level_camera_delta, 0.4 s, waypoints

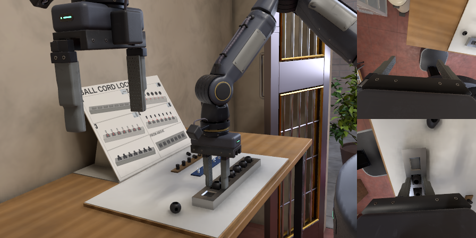R 77 323 795, 0 100 0, -85 0 52, 31. L -87 72 418, 0 100 0, 45 0 89, 110. Camera 369, -1 20 98, 100 5 0

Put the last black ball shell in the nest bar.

R499473499500501500500 L500499500500500500500
